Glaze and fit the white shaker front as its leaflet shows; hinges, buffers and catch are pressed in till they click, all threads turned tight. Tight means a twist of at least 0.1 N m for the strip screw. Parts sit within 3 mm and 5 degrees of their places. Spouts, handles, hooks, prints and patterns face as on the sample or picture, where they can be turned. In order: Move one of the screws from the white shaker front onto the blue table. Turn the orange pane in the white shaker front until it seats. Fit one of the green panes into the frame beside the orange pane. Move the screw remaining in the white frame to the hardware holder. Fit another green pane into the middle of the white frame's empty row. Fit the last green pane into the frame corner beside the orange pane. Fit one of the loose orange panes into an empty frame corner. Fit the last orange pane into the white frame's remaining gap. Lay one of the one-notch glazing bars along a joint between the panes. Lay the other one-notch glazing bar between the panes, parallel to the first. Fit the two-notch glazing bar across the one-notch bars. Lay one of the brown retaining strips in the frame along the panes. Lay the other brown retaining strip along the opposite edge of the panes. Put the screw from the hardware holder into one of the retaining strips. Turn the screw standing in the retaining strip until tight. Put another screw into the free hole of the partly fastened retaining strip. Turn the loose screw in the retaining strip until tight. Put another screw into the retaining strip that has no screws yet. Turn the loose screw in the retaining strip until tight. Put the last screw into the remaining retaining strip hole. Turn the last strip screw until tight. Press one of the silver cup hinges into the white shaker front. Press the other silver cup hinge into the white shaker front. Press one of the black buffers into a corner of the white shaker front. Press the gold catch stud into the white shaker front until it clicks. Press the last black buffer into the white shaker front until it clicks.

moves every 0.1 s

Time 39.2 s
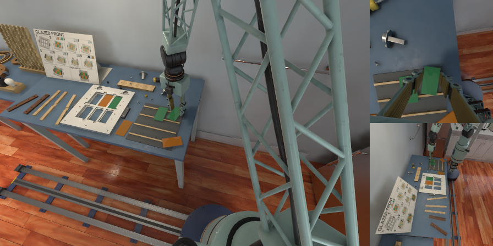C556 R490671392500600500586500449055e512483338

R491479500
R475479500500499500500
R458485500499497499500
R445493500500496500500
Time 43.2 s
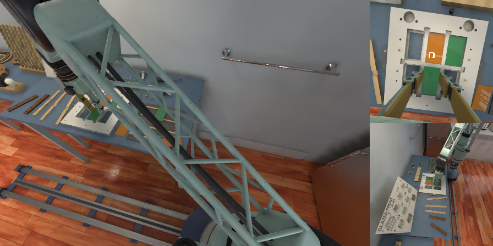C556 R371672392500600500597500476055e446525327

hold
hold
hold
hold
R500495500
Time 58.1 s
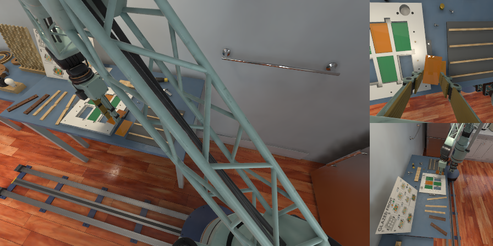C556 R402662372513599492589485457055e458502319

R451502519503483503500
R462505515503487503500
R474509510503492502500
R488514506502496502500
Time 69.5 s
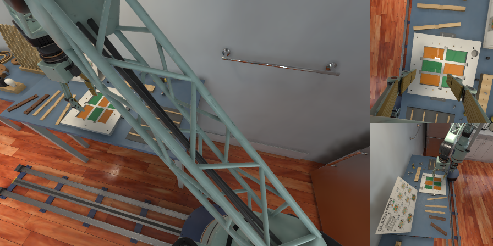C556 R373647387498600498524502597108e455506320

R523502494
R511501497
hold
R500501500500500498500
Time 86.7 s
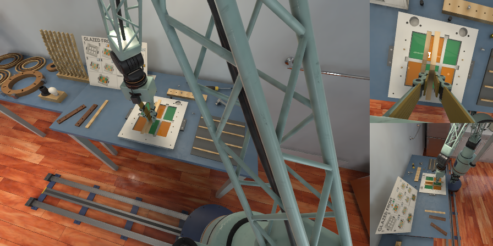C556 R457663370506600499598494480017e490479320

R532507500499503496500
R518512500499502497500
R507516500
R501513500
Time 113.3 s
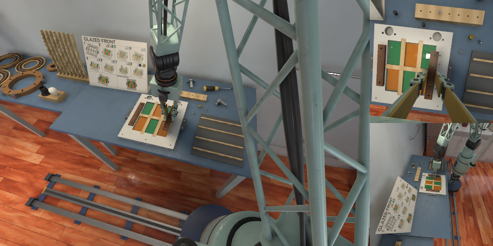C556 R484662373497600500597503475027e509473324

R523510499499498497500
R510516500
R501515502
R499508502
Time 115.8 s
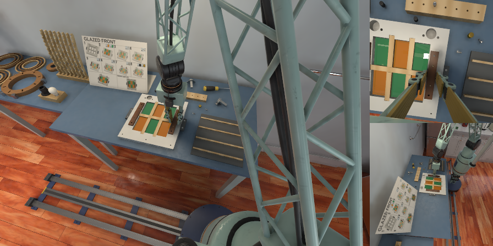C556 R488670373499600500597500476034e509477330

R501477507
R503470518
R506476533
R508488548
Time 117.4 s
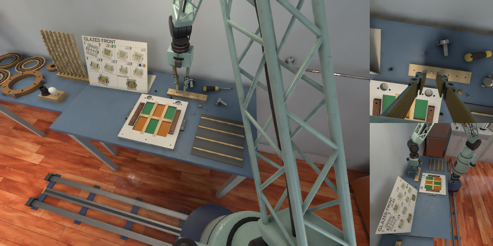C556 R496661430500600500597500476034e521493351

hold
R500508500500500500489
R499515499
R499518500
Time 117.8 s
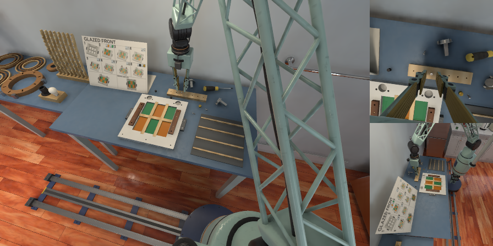C556 R496664430500600500597500476030e520494352

R500514499
R500510500
R500508500
hold
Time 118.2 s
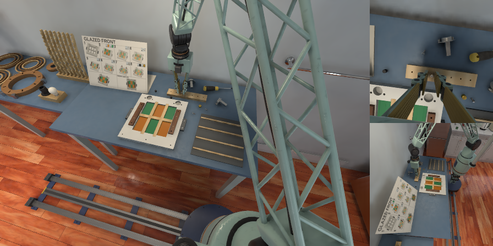C556 R496669430500600500597500476023e519497354

R500502500
hold
hold
R500500500500500500477
hold
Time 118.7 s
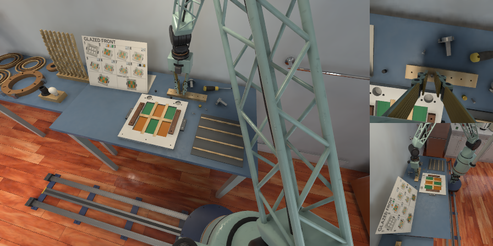C556 R496670430500600500597500476023e519497354

hold
hold
hold
hold
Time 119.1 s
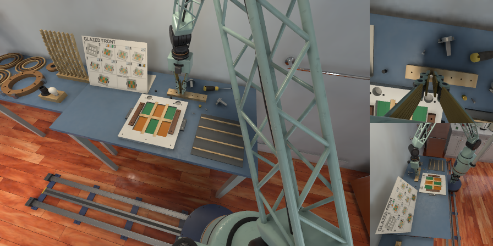C556 R496670430500600500597500476009e519497354

R500495500
R500487500
R499482492500497500500
R498481479500492500500
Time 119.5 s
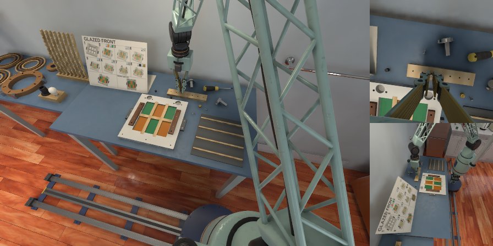C556 R496665429500600500598500478009e520494351

R496486464500488500500
R495493452500484500500
R495499447499481499500
R494500445498480499500
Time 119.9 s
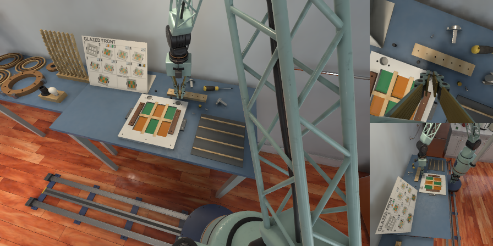C556 R494662413499600502600501497009e518483340

R495500450497482499500
R496500458497484500500
R497503470497489500500
R499509485498494500500
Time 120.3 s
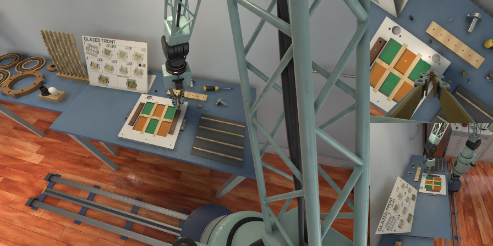C556 R492662393500600502597500523009e516477332

R499511495
hold
hold
hold
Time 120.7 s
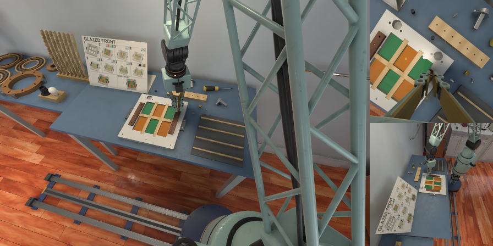C556 R492665390500600500597500526009e515478334

hold
R500503499
R501505499
R500506500
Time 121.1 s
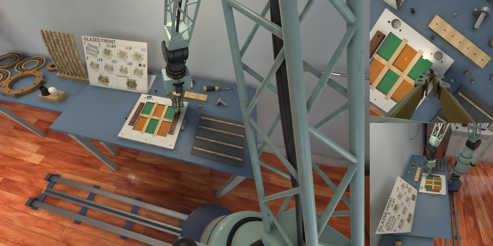C556 R492666390500600500597500526009e515479334

R500506500
R500508500
R500510500
hold
hold
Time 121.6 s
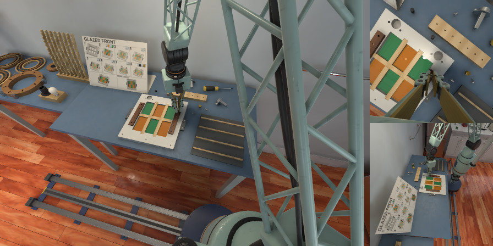C556 R492666390500600501597500526009e514479335

R500504500
R501500500500500501500
R501498500499500505500
R501498500499500509500
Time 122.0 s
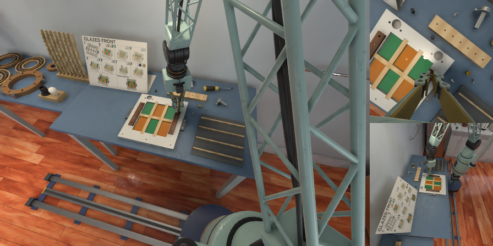C556 R492665390497600500597502526009e516479335

R502501501499500508500
R501503501
R500505500
R500505500
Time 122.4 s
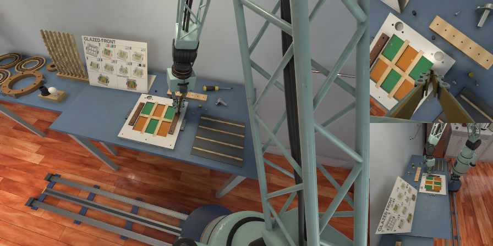C556 R493666390490600499596510526009e520479337

R500505500
R500504500
hold
hold
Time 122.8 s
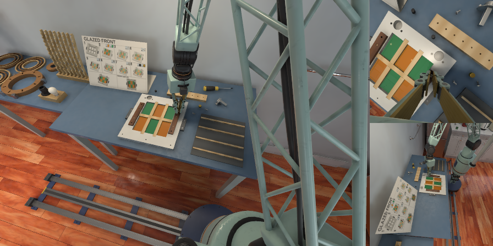C556 R493668390490600499596510526009e519480337

R500500500501500500510
hold
R500500500500500500500
hold
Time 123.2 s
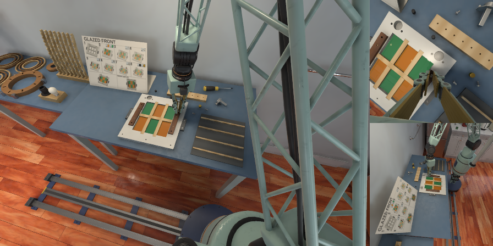C556 R493668390490600500596510526019e519480337

hold
hold
R500500500500500499500
R499500499500500495500
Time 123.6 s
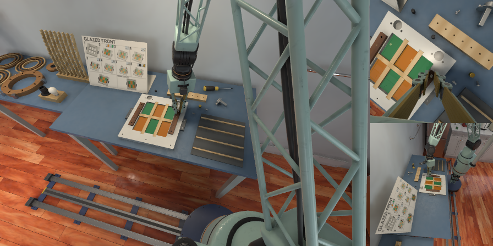C556 R493668390491600499596509526019e519480337

R498500499501500491500
R498500500501500492500
hold
hold
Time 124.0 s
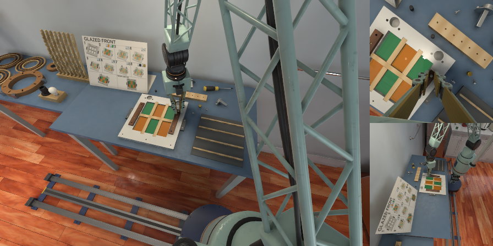C556 R492668390500600500597500526019e514481336

hold
hold
hold
R500501500500500500481
R500501500500503500500
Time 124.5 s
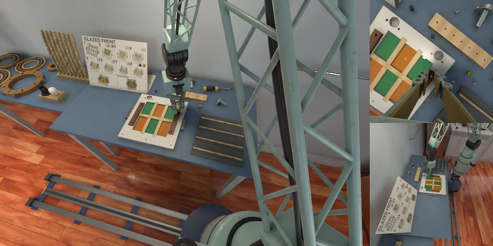C556 R492668390500600500597500526019e514481336

R500501500500515500500
R500500500500529500500
R500500500500536500500
R500500500500537500500
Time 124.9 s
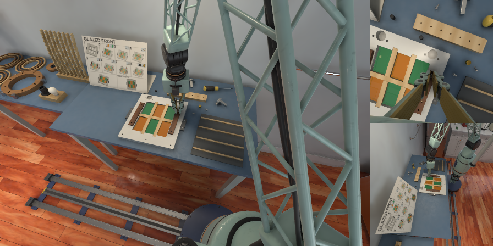C556 R492668390500600500599500489009e514481336

R500500500500537500500
R500500500500536501500
R500500500500536501500
R500500500500537500500
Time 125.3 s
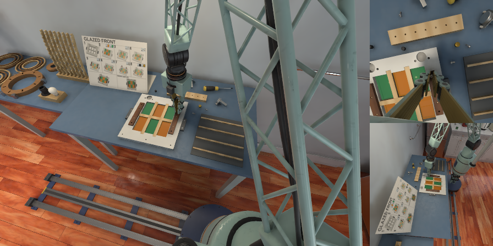C556 R492668390499600500579501438009e514481336

R500500500500537499500
R500500500500536500500
R499500500500536501500
R499500500500537501500
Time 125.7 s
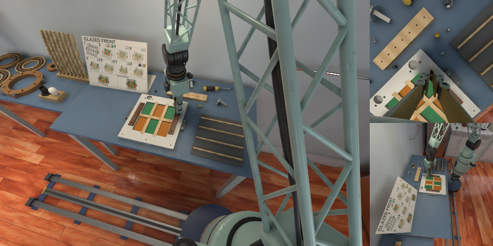C556 R492668390500600500541500409009e514481336

R500500500500536500500
R500500500500536500500
R499500500500536500500
R499500500500536500500
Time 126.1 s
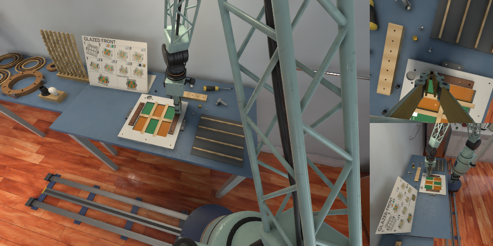C556 R492669389500600500479500402009e514481336

R499500501500536501500
R500500501500536501500
R500500501500537500500
R499500501500534500500
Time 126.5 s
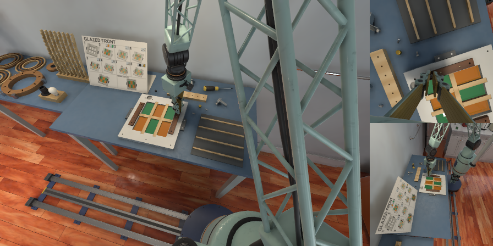C556 R492669389500600500430500429009e514481336

R499500501501520500500
R500500501501507500500
hold
hold
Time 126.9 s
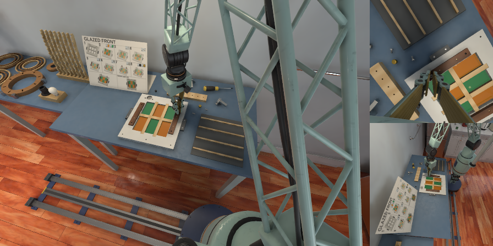C556 R492669389500600500418500443009e514481336

R500500501500499500510
R500500501500499500506
hold
hold
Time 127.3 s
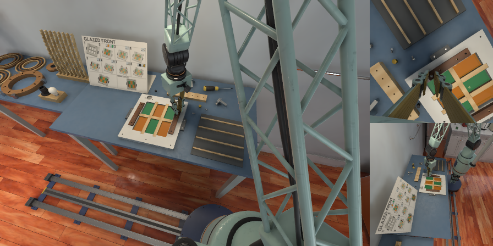C556 R492668390500600500418500443019e514481336

hold
hold
R499500500
R497500498
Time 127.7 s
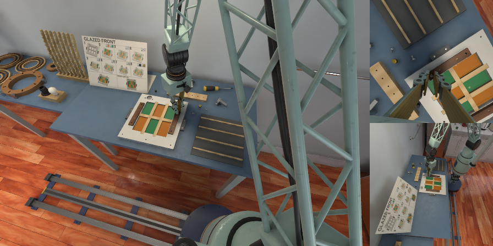C556 R492669390500600500418500443016e514481336

R496501496
R501501492
R506501488
R510501492
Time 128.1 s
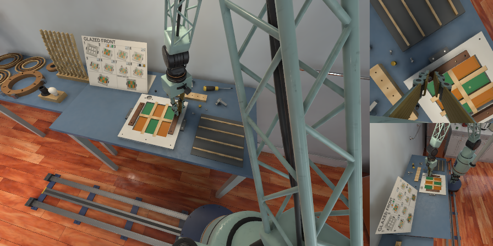C556 R493668387500600501418500443017e514480335

R508501501
R498501515
R488501521
R485501515
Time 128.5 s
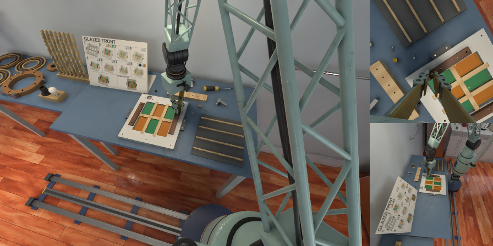C556 R491668392500600500418500443016e514481337

R490501502
R502501486
R512501479
R516501483
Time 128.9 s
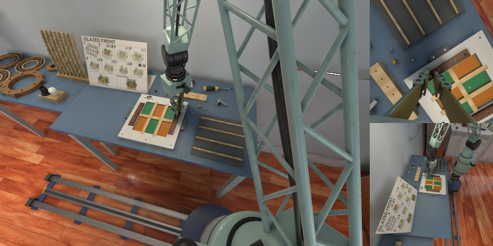C556 R492668388500600501418500442016e513480335

R511501497
R500501514
R488501521
R485501516
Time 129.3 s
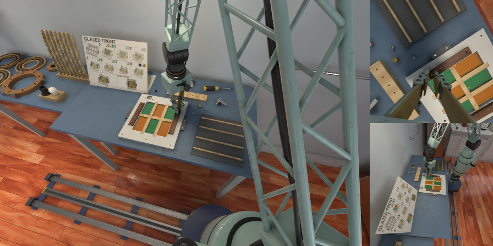C556 R491668392500600499418499443016e514481337

R490501501
R501501486
R512501479
R515501484
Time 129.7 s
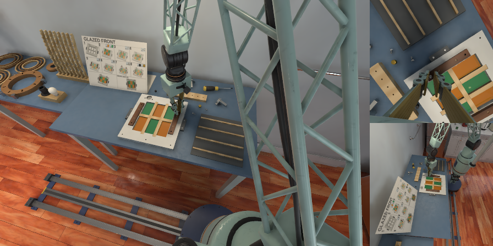C556 R492668388500600501418500442016e513480335

R511501498
R499501514
R488501521
R485501516
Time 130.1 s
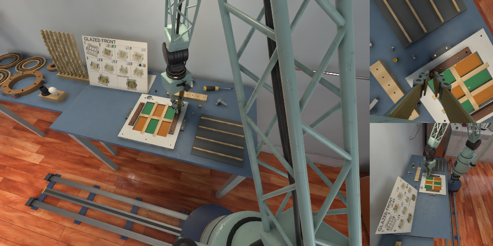C556 R491668392500600499418499443016e514481337

R490502502
R501501486
R512501479
R515501484
